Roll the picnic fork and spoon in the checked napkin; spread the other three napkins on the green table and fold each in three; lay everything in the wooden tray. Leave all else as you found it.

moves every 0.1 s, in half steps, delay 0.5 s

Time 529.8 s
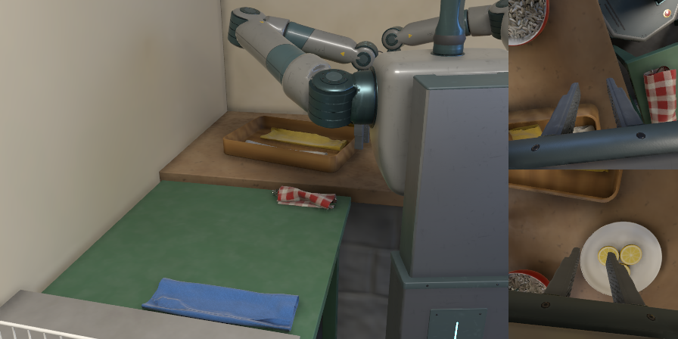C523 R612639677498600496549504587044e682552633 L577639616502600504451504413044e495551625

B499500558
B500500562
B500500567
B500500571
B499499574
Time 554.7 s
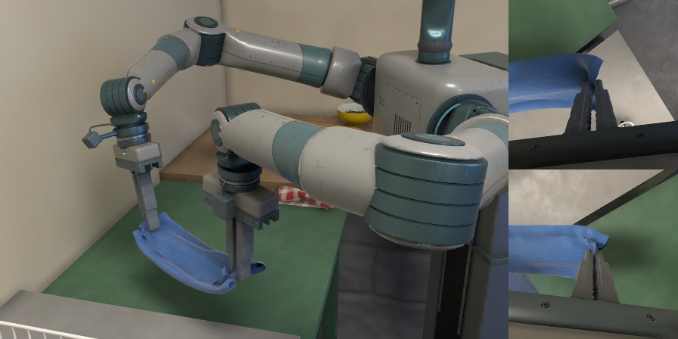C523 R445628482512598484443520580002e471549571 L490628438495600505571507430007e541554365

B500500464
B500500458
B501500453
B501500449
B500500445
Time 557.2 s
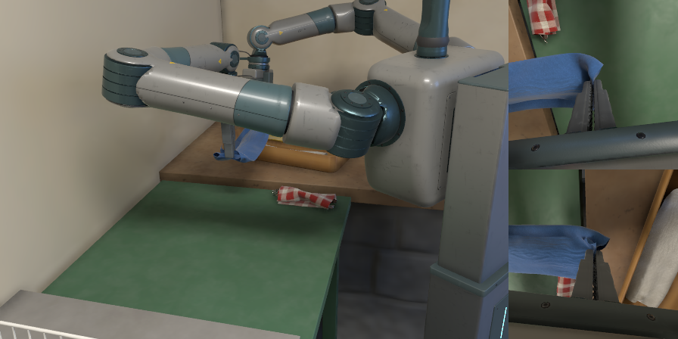C523 R507628645490598482548521585002e599549659 L486628586502600507466507406004e441554509

R503498500 B500500421
B500500423
B500500426
B501500430
B500500434
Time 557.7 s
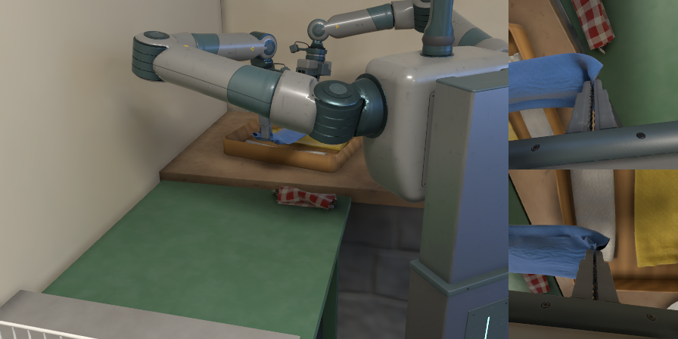C523 R547628666485598485570521568002e635549656 L510628616504600506441507419004e444554549

B500500438
B500500442
B501500447
B501500452
B500500457
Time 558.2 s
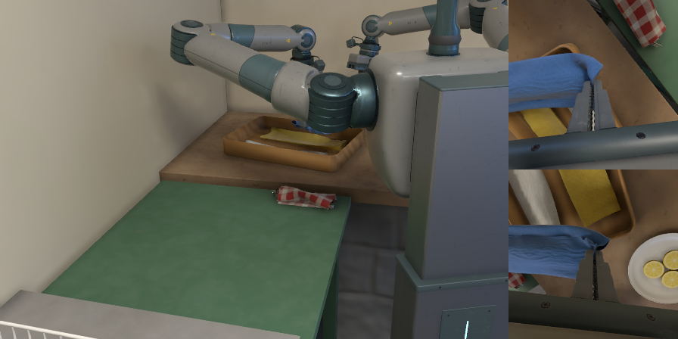C523 R590628676482598490586521547002e672549642 L540628637505600505422507438004e460554592

B500500462
B500500467
B500500472
B500500478
B500500484
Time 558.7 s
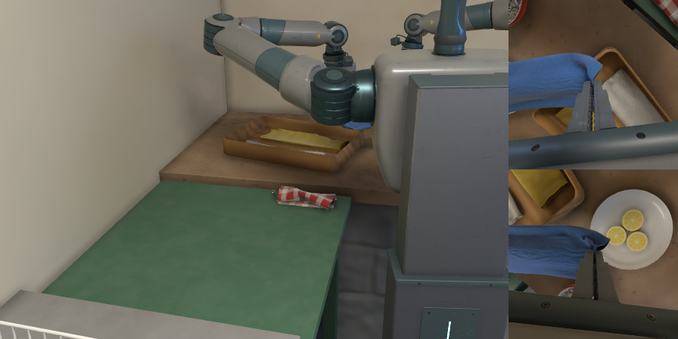C523 R624628675480598494594521528002e700549622 L567628648506600503410507456004e481554623

B500500490
hold
hold
hold
hold
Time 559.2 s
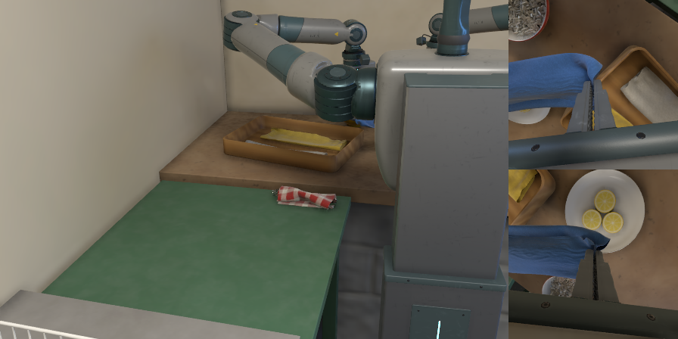C523 R639628672480598496596521519002e709549612 L580628650506600503407507465004e492554634

R480500503502508501500 L474500521500506503500
R457500507503516500500 L447500543500512503500
R438502513504524501500 L426502562501518506500
R429502514503526500500 L418502566502520504500
R429502514504526501500 L417502567504520505500e462516477
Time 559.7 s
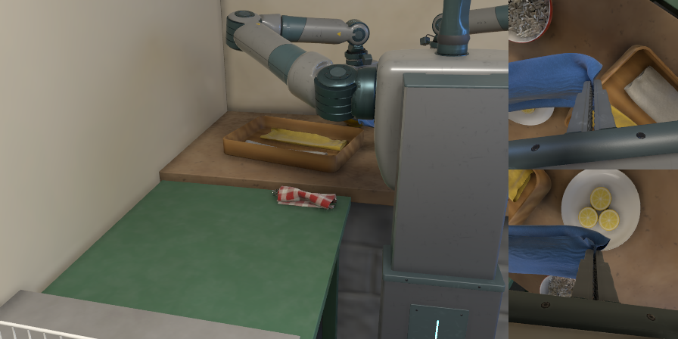C523 R640628672480598496596520518002e710549612 L581628650507600503406507465004e493554635

R433502512504526501500 L419502567504518505500e467512477
R435502513504526501500 L421502568502518507500e473510482
R433502512504526501500 L421502568504518508500e480514487
R429504514504526501500 L421504571504520508500e483512490
R425506513503528500500 L422506574504522508500
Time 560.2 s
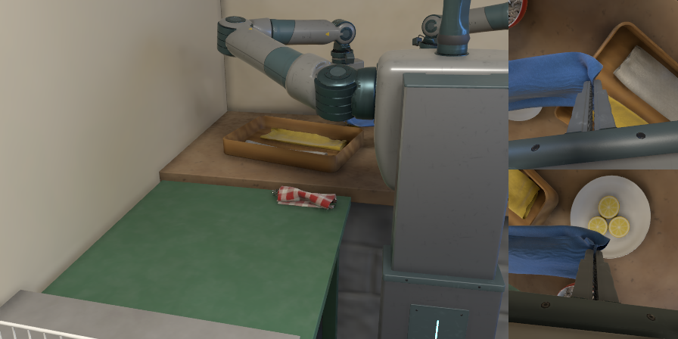C523 R630629675479598500598520506002e704548614 L569629660505600502403505475004e487557632

R422506511503528500500 L423506575504522508500
R422506511504530498500 L425506576504522508500
R419506511504530498500 L425506576505522506500
R419506511504530498500 L428506576505522506500
R422508511503530500500 L428506576505522506500
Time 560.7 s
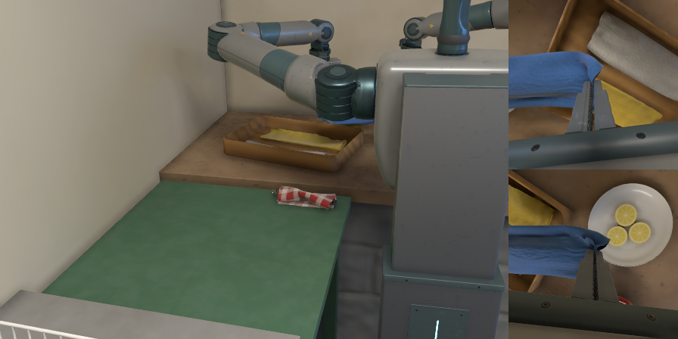C523 R613630678480598507597521486002e690546618 L550630677501600503400501490004e479560627

R422510511504530501500 L431510575504522508500e515508514
R423512512504528501500 L436512575507522508500e516504515
R426514515506524499500 L441514571507520508500
R429518514504522498500 L445516569508520506500
R430520513504522498500 L448520566508520506500
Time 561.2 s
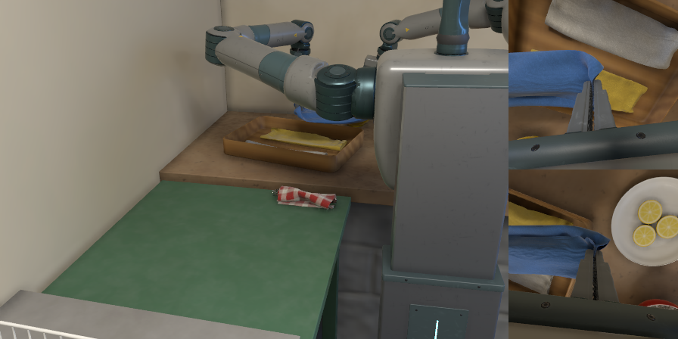C523 R598632681483598512592520468002e676545620 L536632692498600505400498505004e478562626

R435520513504522498500 L451520561508520506500
R443518512504520498500 L457516553507518508500
R460514507504514498500 L470510540
R475508504 L481506526503506502500
R490502500 L490502513
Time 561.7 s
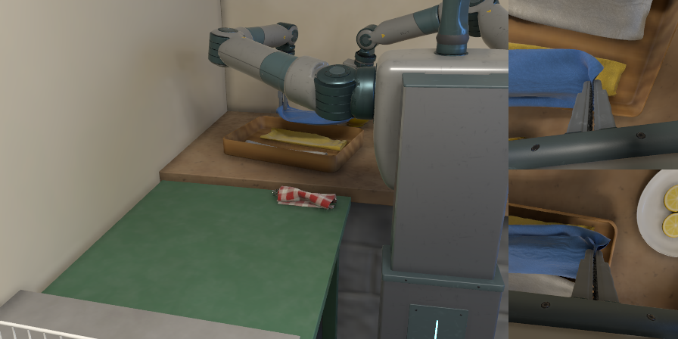C523 R580636685487597518584521450002e654548621 L522636709495599509402493521004e481564629

hold
hold
hold
R502518494 L499516494
R499538492498500499500e494544508 L499536492
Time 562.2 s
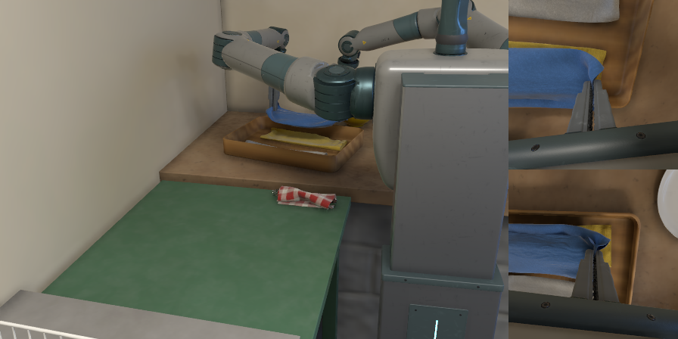C523 R571639687489597521579521443002e644551620 L515639717494599512405490529004e484566631

R497554490e493554510 L497552490
R497558490e493554510 L497558490
R501560496e493558510 L501560496
R506562499e497566510 L504560501
R510556507e498568509 L508556509
R515548514e492556507 L510546513
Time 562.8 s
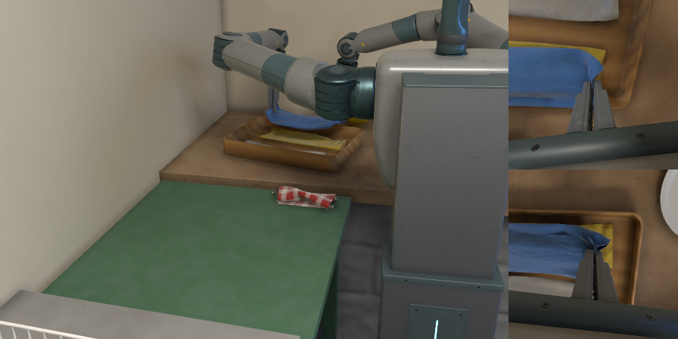C523 R570642687490597521579521442002e642556621 L515642717494599513405490529004e483569631

R515538514e493542502 L509536514
R511528508e494534501 L507526510
R508516503e496524499 L504516505
hold
hold
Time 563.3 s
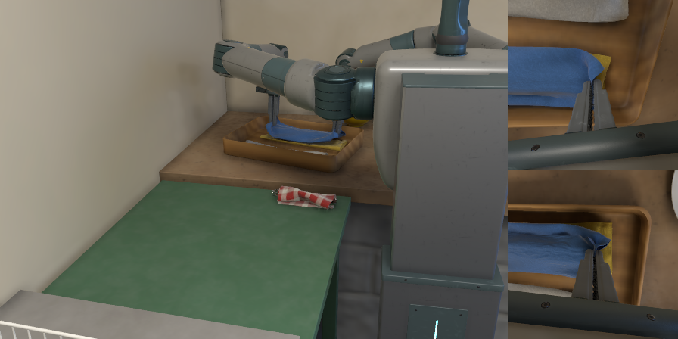C523 R570654687490597521579521442002e643565623 L515654717494599513405490529004e484573632

R504498495
hold
hold
R502500497500500500519 L501498498502500501518
L501500498
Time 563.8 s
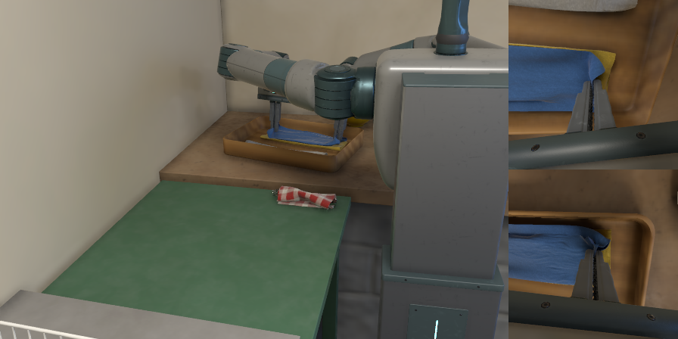C523 R571660689490597521579521443002e643570623 L516660720494599513405490529004e487576634

R505502496 L500502500
R510500493 L496502502
R520500487 L484500508500494500500
R529498482 L472498514500488500500
R538496476498500496500 L463494519500484500500
R539490475496502495500 L460488520500484500500
R527458478496502495500 L470458510500488500500
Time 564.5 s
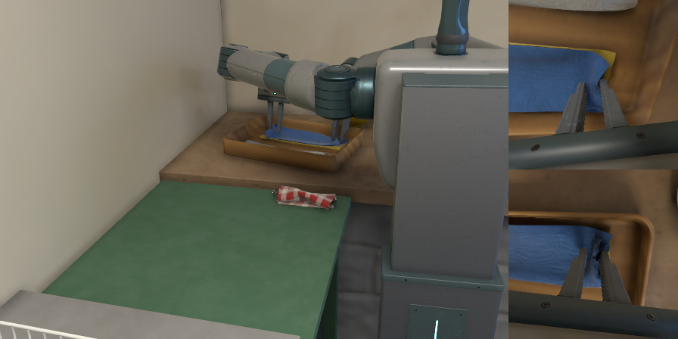C523 R572661689490597521579521443021e643570624 L516661720493599513405490529022e487576634

R512426481 L484426495
R502408474 L500406477
R502410464 L507408460500500497500
R504418458500498503500 L512418454e474462478
R503428460 L512426454499500494500
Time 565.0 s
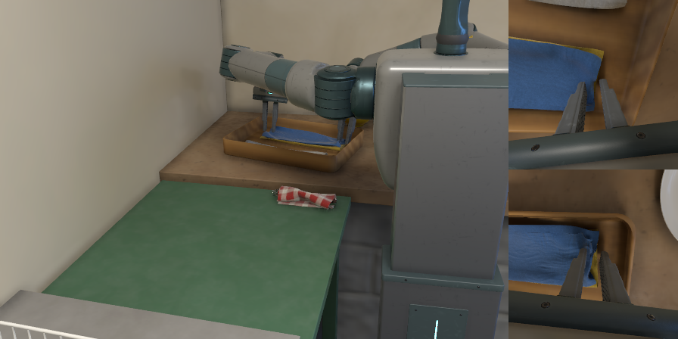C523 R577661686491598520579519442021e649567624 L510661724493599512403490522022e488577635

R504448471 L510448467
hold
L503490492
hold
hold
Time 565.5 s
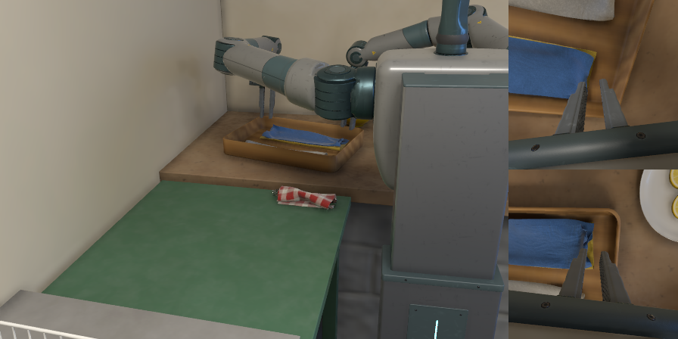C523 R579643680492598520579518442021e655552622 L509643719494599512402491519022e482568630

hold
hold
hold
R504498495 L504496495
R505498496 L505496496
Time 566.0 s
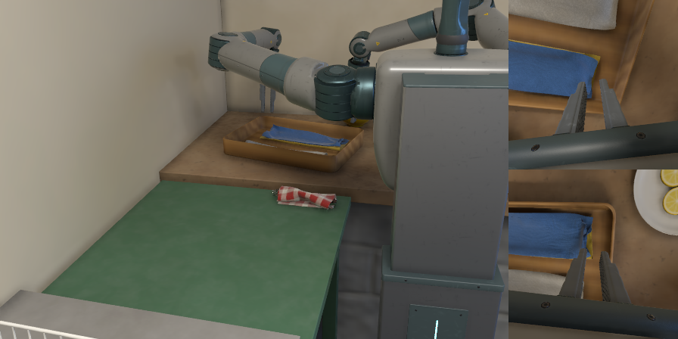C523 R579639678491598519579519442021e656550622 L510639716495599512402493519022e481567629

hold
hold
hold
hold
R490510510500498500485
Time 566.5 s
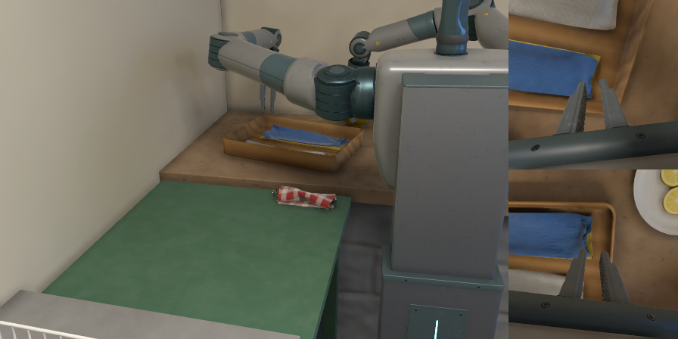C523 R579639677491598519579519442021e656550622 L510639716495599512402493519022e481567629

R480524527500494500500
R470534540500492500500
R466536545501490498500
R466536545501490498500
R469538542500490497500
R474542531
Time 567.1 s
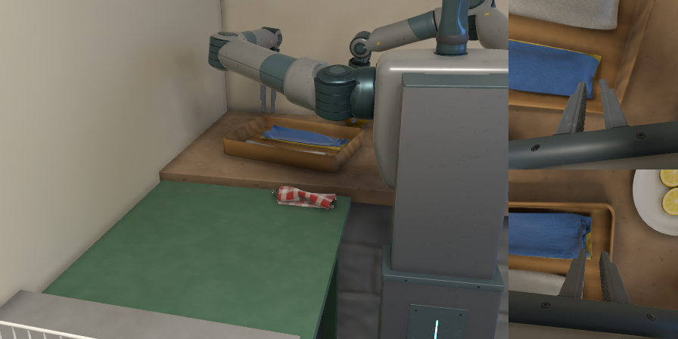C523 R579639678491598519580519443006e654552622 L511638716495599512402493519022e481567629

R481546518
R487550508e476578499
R492550504e490594503
R502542497e506584505 Le505504504
R517532490
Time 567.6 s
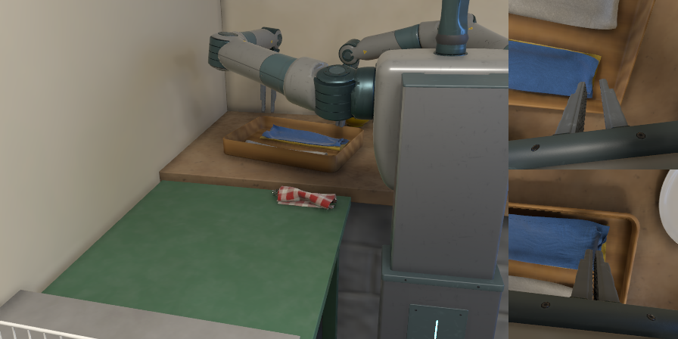C523 R572647687491598518583517448003e644562623 L510639716495599512402493519022e481566629

R528522483
R533518480
R531518478
R527516480
R518510486
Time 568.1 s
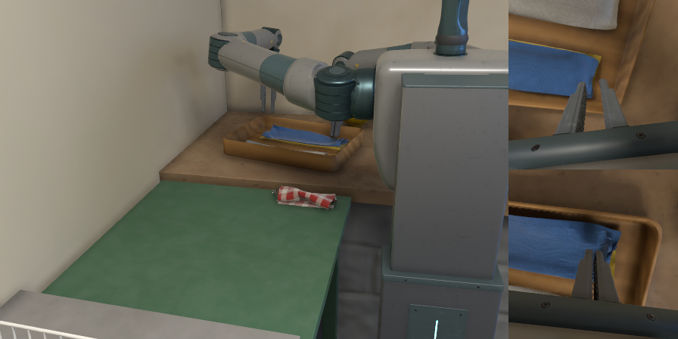C523 R569658690491598517584517449003e641579623 L510638716495599512402493519022e481567629

hold
R504500495500500500497
R502498497
R502498497500500500505
R502498497500500500506
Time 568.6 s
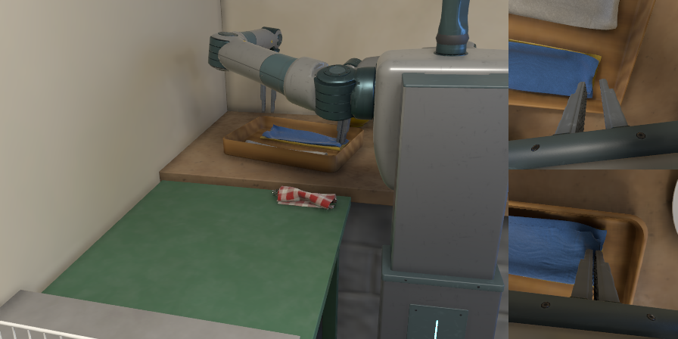C523 R575662687491598518584517449003e649580625 L510638716495599512402493519022e481567629

hold
hold
hold
hold
hold
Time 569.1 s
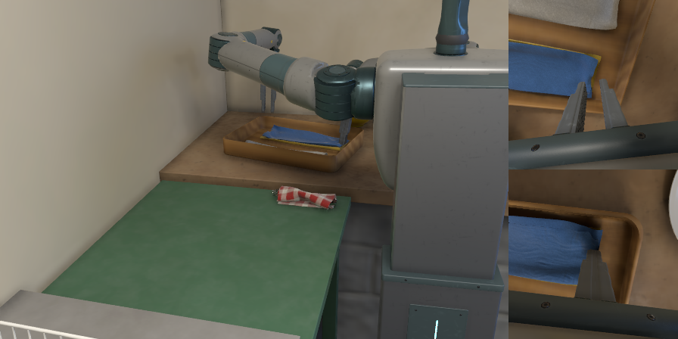C523 R575663686491598518584517449005e650580625 L510639716495599512402493519022e481567629

R501498498
R501500498
R501502498
hold
R501502498
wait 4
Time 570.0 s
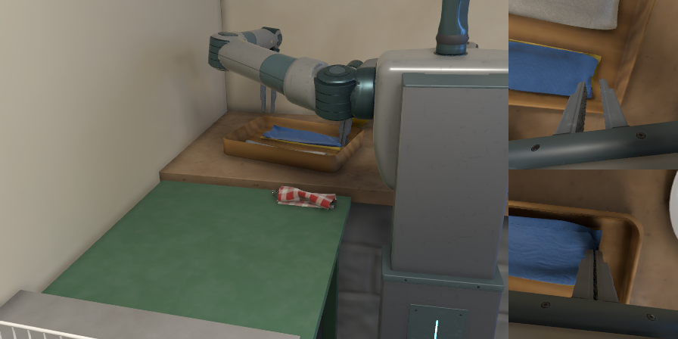C523 R575664686491598518584517449002e650580625 L510639716495599512402493519022e481567629

R508478493502500501500
R514456488
R513426480
R507408470
R499398464
R498400463
R498428473
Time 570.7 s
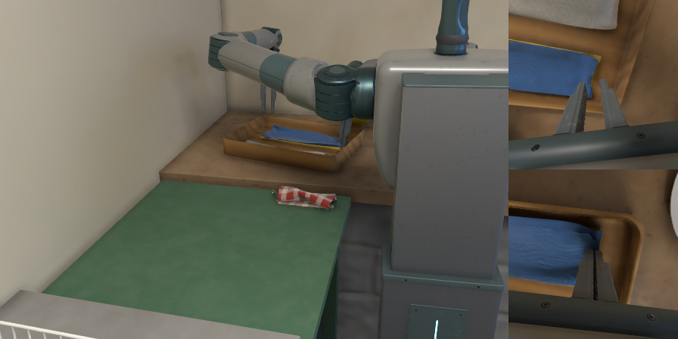C523 R576663686491598518584517449002e651579625 L510639716495599512402493519022e481567629

hold
hold
R502496497
hold
hold
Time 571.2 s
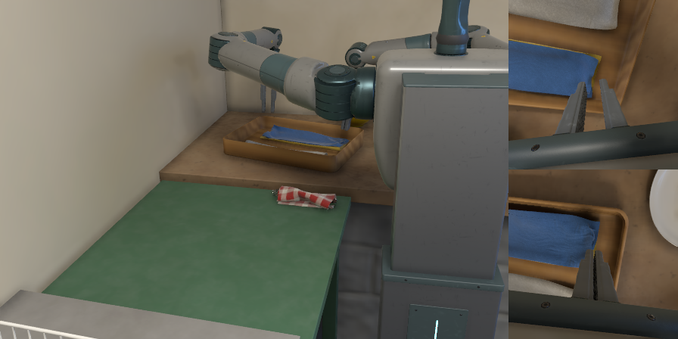C523 R576644681491598519584518449002e656566625 L510638716495599512402493519022e481567629

R501494496 L501494496
R502486497e494494501 L501486496e508492506
R502474497e494482501 L502474497e508480506
R502460497e494468501 L502458497e508464506
R502448497e494458501 L502446497e508456506
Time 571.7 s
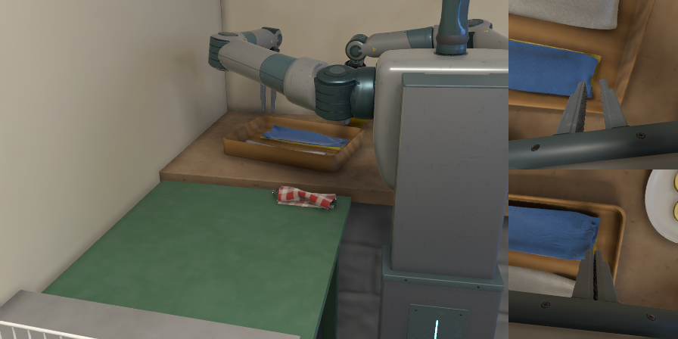C523 R576641680491598518584518449002e657565625 L510639716495599512402493519022e481567629

R502436497e493448500 L501434496e508448506
R502438497e493450500 L501436496e508450506
R502444497e493456500 L501444496e508454506
R502456497e494464501 L502454497e508462506
R501458498e494464501 L501456498e507462508
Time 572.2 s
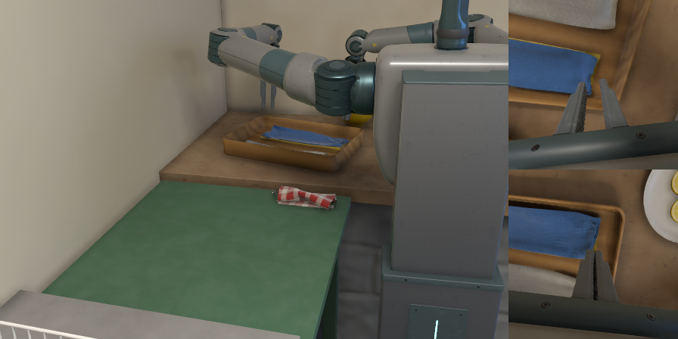C523 R576636680491598518584518449002e657560625 L510633716495599512402493519022e481561629

R501454498e494458501 L501452498e507456508
R501444496e494452501 L501444496e508448506
R501446496e494454501 L502446497e508450506
R501442496e494452501 L502442497e508448506
R502442497e494450501 L502442497e508448506
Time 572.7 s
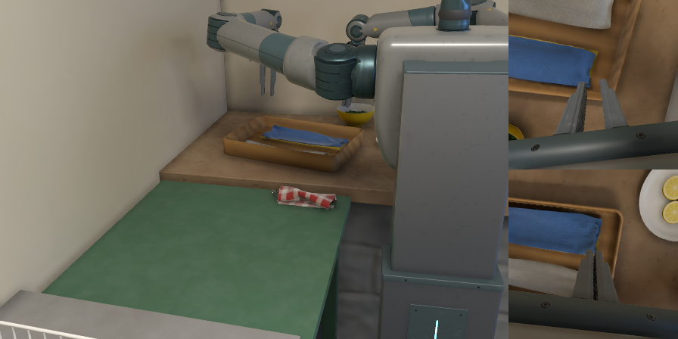C523 R577625680491598518584518449002e657549625 L510622716495599512402493519022e481551629

R502438497e493446500 L502438497e508444506
R502444497e493452500 L502444497e508450506
R502450497e494458501 L501448496e508456506
R502452497e494460501 L501450496e508456506
R502452497e494460501 L501450496e508456506
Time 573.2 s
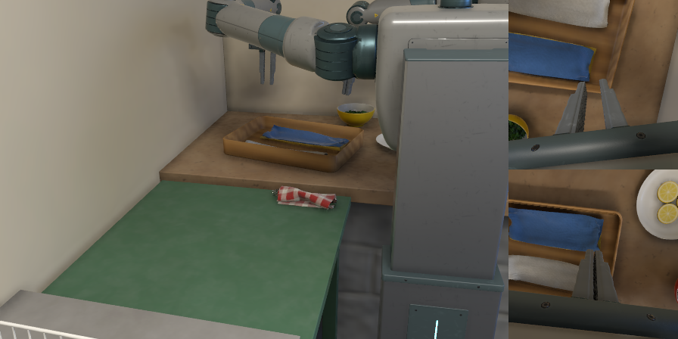C523 R576613680491598518584518449002e657538625 L510611716495599512402493519022e481540629

R502454497e494462501 L502454497e508458506
R502454497e493460500 L502452497e507458508
R502454497e492460501 L502452497e507456508
R501458496e492462501 L502458497e507456508
R501470496e492474501 L501470496e507468508
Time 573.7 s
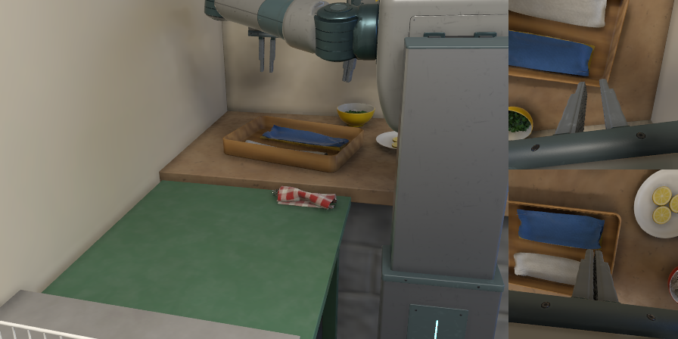C523 R576603680491598518584518449002e657527625 L510600716495599512402493519022e481529629

hold
hold
hold
L507508460498488499540
L512522424497476498540
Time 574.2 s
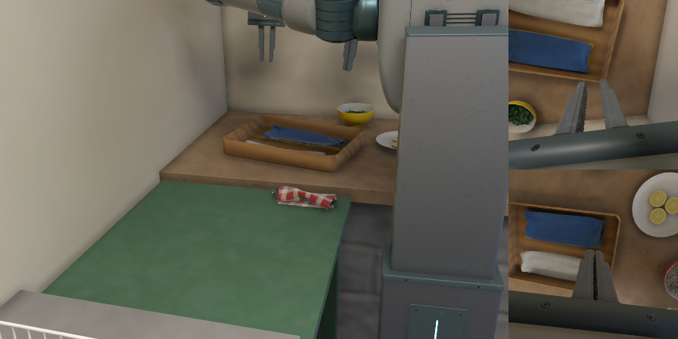C523 R576594680491598518584518449002e657518625 L510592716495599512402493519022e480520629

L515534394495464496540
L516536386495462494535
L517538385495460494500
L518538386492460494500
L517540388492460494500
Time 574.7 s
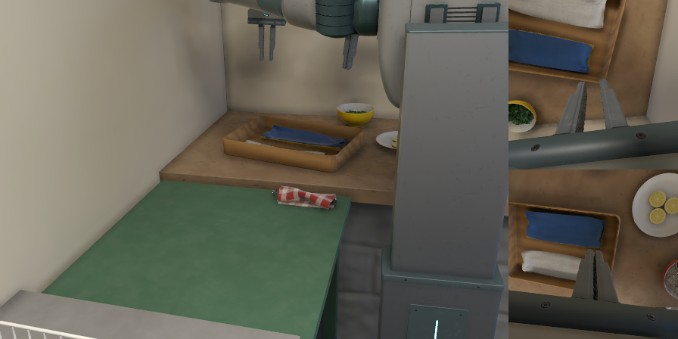C523 R576594680491598518584517449002e657518625 L511592713495599511401493516036e480519628

L517540388492460494500e463514457
L517540388492462494500
L518538386494462495500
L518540386494462495500
L518544386494460495500
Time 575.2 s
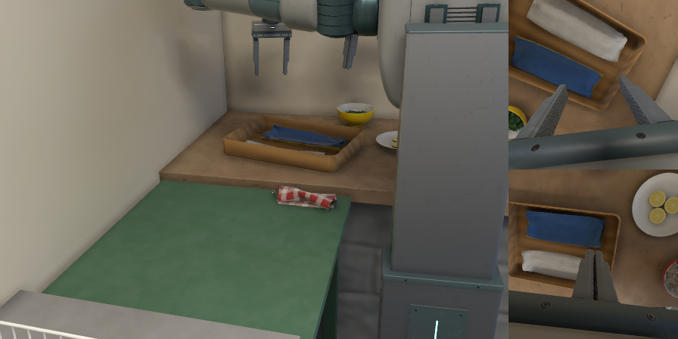C523 R576594680491598518584517449002e657518625 L514601688496600506401497485086e467524616

L520548390493460492500
L521552393492460491500
L522556394492460491500
L524560395492462491500
L524562398490462493500
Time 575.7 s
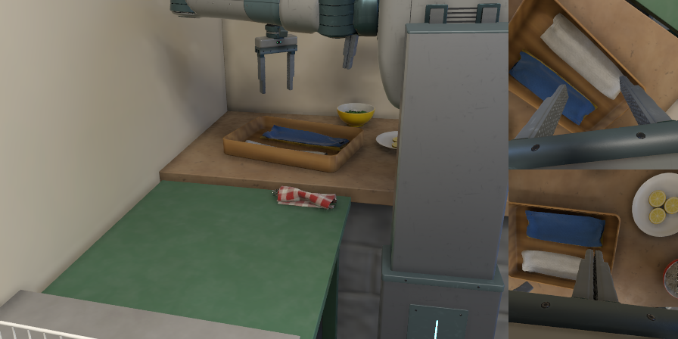C523 R576594680491598518584518449002e657518625 L518611665499600501409499458086e459528606

L524562398490462493500
L524562398492460491500
L526562396492460491500
L526562396492460491500
L526560396492462491500
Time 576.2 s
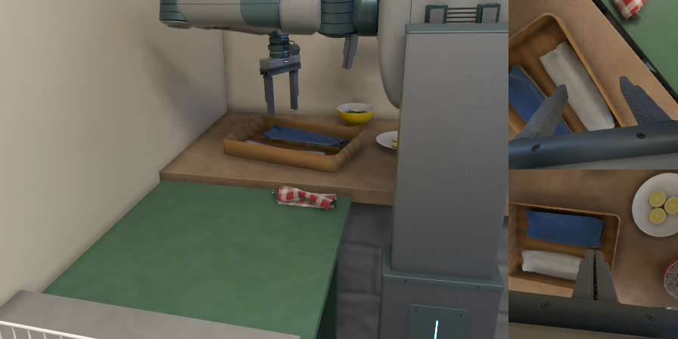C523 R576594680491598518584517449002e657518625 L522623644505600497425501434086e453533597

L525556401495466494500e492512481
L525554401498472496500e499512492
L525552404498476499500
L525552406500476500500
L525548414500476500500
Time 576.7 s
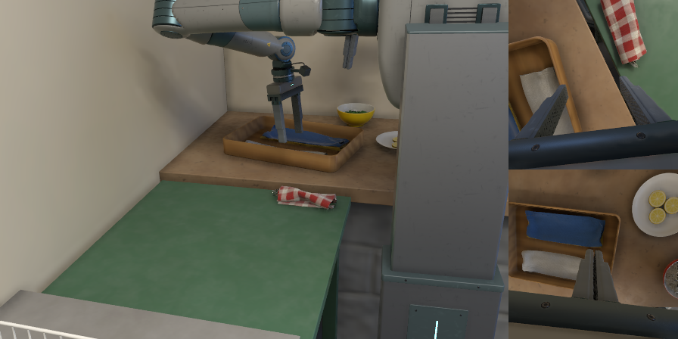C523 R576594680491598518584517449002e657518625 L527637623512599493447500415086e450537590

L523542422500478500500
L519530439498484499500
L513520457
L508510476
hold
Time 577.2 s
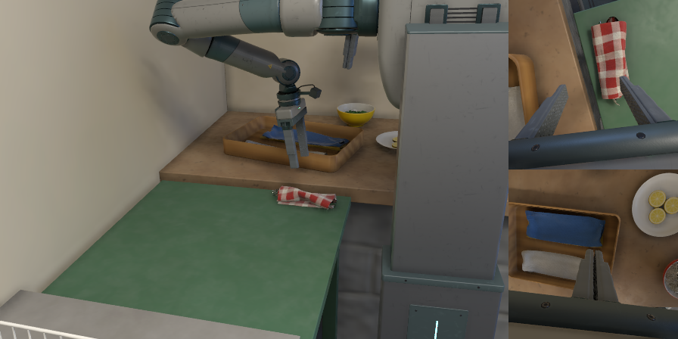C523 R576594680491598518584517449002e657518625 L532648603514599495465500406086e450540590

hold
hold
hold
hold
L500498497
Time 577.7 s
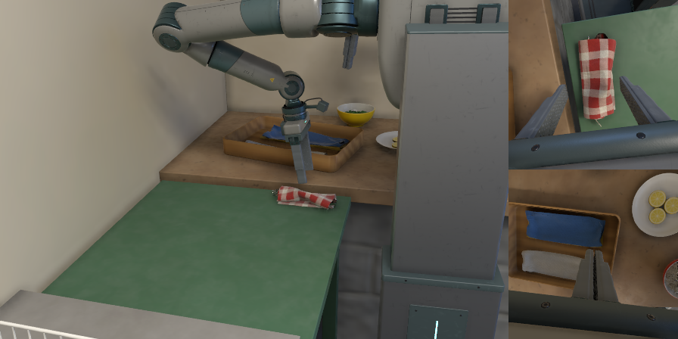C523 R576594680491598518584517449002e656518625 L534653595515599495471500404086e452544592

L498500499
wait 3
L502516494503504502500e504512508
L504534491505508504500e513526520
L504548488505510504500e519536524
L506550489505510504500e517540520
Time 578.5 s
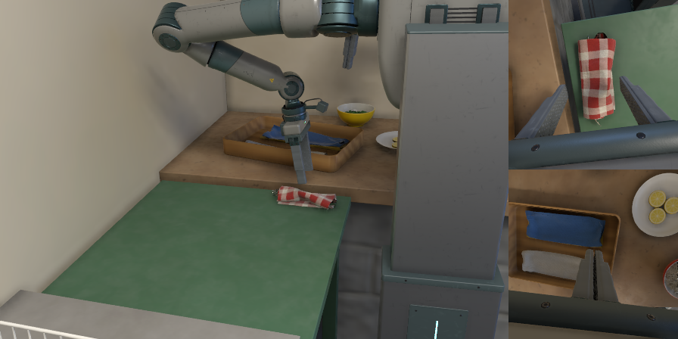C523 R576594680491598518584517449002e656518625 L534653595515599495471500404086e451544591

L503550492e517536518
L502550494e516534515
L501550496502502501500e515530516
L502548497
L501532498
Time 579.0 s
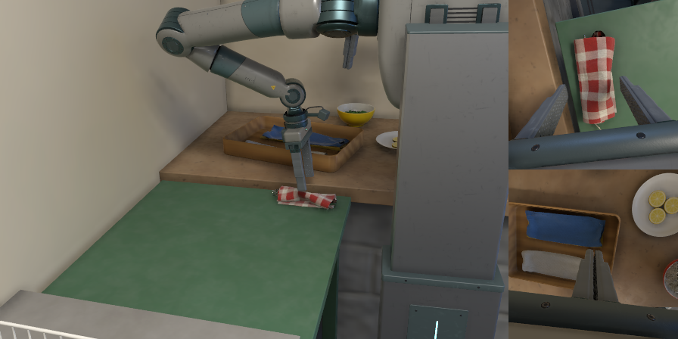C523 R576594680491598518584518449002e656518625 L534659594513599496467501406086e453547594

L502516497
hold
hold
hold
hold
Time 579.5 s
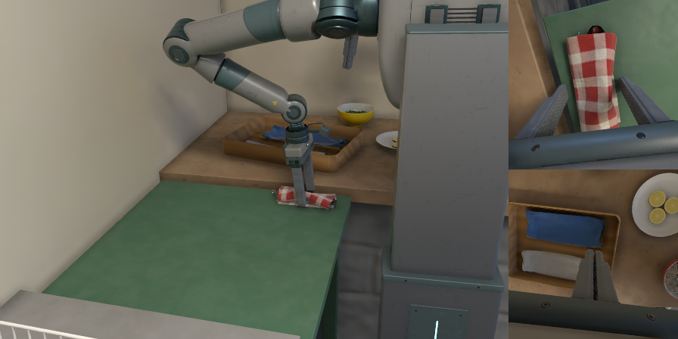C523 R576594680491598518584518449002e656518625 L534670594512599497465502406086e456554597

hold
L501500498
L501502498
hold
L502502497
L502502497
L502502497
L502504497
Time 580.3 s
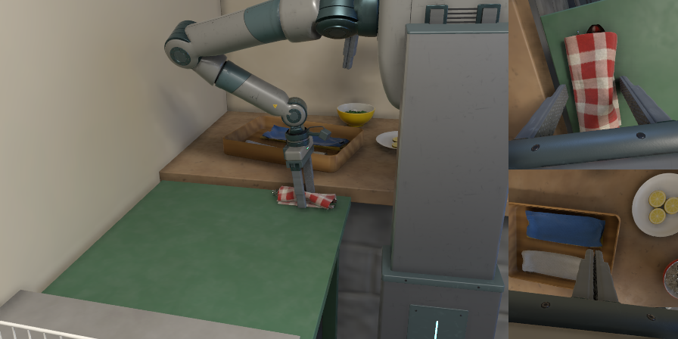C523 R576594680491598518584517449002e656518625 L534671594512599498465502406086e457556598

hold
hold
L502502497500500500496
hold
L503500500501500498496
hold
